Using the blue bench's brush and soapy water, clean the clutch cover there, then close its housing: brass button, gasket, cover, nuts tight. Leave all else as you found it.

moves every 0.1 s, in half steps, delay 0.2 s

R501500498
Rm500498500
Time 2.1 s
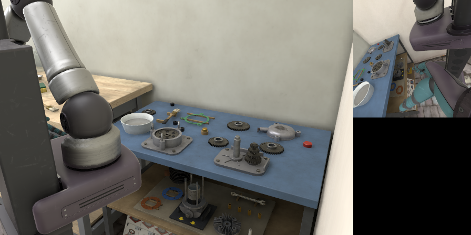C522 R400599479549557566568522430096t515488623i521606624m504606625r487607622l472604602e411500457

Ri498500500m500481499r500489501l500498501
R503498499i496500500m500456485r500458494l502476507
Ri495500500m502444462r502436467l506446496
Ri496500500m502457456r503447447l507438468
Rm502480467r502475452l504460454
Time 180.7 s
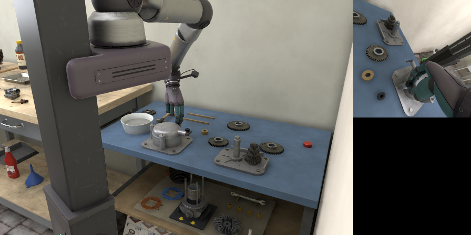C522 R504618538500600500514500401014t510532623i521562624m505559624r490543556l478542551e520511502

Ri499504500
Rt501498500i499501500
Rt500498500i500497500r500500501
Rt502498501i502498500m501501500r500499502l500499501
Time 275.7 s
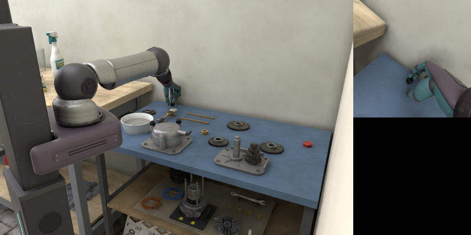C522 R493632634501600502545498589034t515525624i524571626m506578626r490540566l479539560e485553522

R487502477i500499500m500492500
R489504481m501487500
Ri500501500m501486499
R495506489m500482498
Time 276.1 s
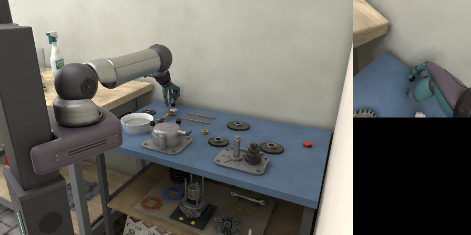C522 R491632631501600501545498589037t515525624i524567626m506587628r490540566l479539560e487550521

Rm500480497
Rm499482497
Rm499486497
Rm499492498
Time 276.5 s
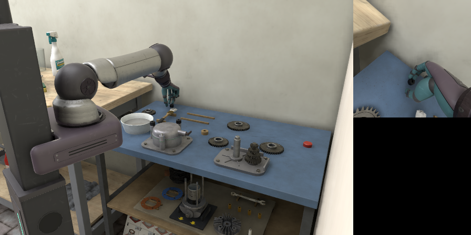C522 R491632630500600501545499589030t515525624i524568626m507571626r490540566l479539560e487549520

hold
Rm500498499
Rm500501500
Rm501503500
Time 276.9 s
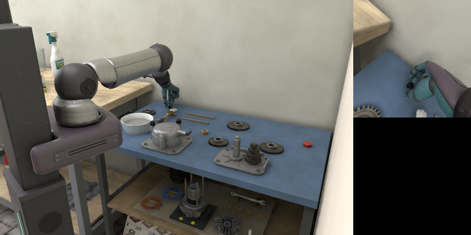C522 R491633629500600500545500589025t515526624i524568626m506561624r490540566l479539560e487550520

Rm501504501
Rm501505501
Rm500504502
Rm500503501
hold
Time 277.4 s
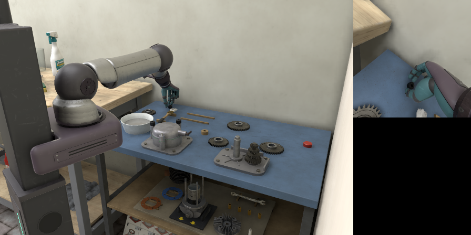C522 R490633629500600500545500589027t515526624i524568626m507566624r490540566l479539560e488550520

hold
R506496494t500497500i500502500m500503500
R511494491
R512500489i500502500
R509506490
R506512492
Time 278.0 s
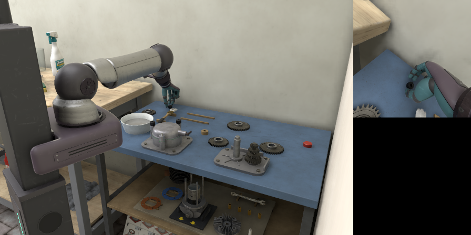C522 R491633629500600500545500589031t515524624i524570626m507570625r490540566l479539560e488550520

R503512495
hold
hold
hold
